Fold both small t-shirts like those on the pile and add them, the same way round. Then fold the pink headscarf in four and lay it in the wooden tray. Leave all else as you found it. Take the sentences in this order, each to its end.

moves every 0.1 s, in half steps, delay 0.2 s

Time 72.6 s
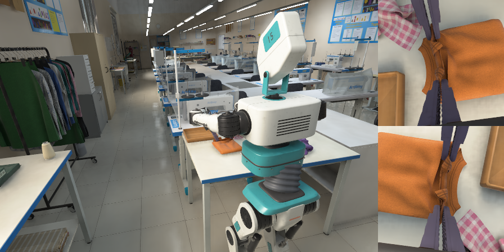C522 R574680617479598499474495596006e647602571 L547680609539591515525505403004e508602527

hold
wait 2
R500500500500500500503 L500500500500500500510
L500500500500500500505
hold
hold
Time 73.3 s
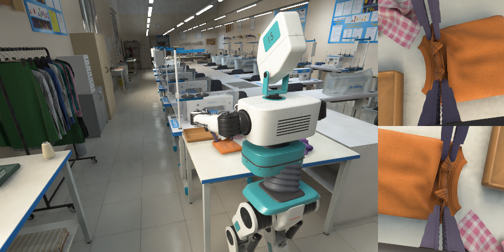C522 R574681617479598500474495596006e646603571 L547682610538591516525506403004e509603527

hold
hold
R500498500500500500508 L500500500499500502508
L500498500
hold
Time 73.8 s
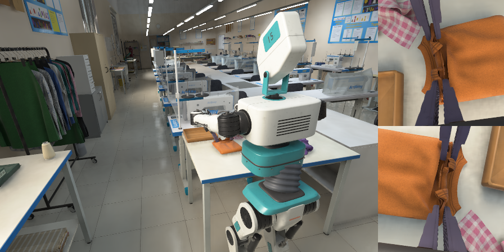C522 R574681617479598500474495596009e646603571 L547682610538591516525506403009e509603527

hold
hold
hold
R500500500500500500509 L500500500501500498509
R500498500
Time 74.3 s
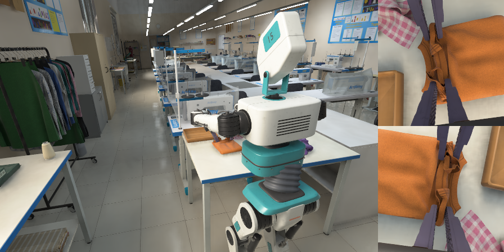C522 R574681617479598500474495596017e646603571 L547681610538591515525506403017e509603527

R498496506503500499500 L498498506502500501500
R496496514508500503500 L497496515508500503500
R492496526512500503500 L493494524512500503500
R491494535512500503500 L490494534512500503500
R490490537512500503500 L490492537512500503503
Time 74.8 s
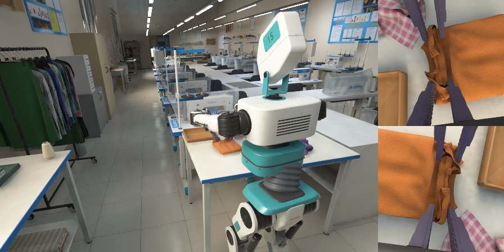C522 R574680619478597504474491596026e647602571 L547681612537591519525510404026e509602527

R494490532512500503500 L494490532512500503500
R494476520511500502507 L494476520511500502507
R498452506 L498456506
R502438497502502501512 L499440497502500501506
R503436492 L503434492
